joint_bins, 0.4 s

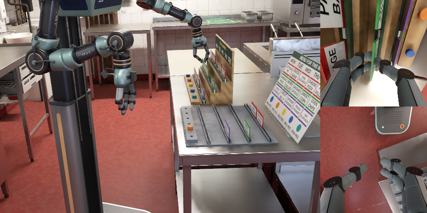R joints -24 2 133 2 -109 -89, 277 -240 169, 0 0 -100, -2 100 0, 26, tips 0 -22 146, 12 21 147, -12 21 147. L joints -12 64 54 78 -52 -15, 325 742 118, 19 10 -98, -90 -37 -21, 0, tips 0 8 145, 12 -8 147, -12 -8 147. Torso joints 945. Base. Camera 788 -1277 594, -33 88 -35, 94 33 -4

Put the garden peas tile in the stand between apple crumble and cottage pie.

128 128 128 128 128 128 52 128 128 128 128 128 128 128 128 128 127 127 125 133 134 133 1 128 128 128 128 128 128 128 128 128 128 128 128 128
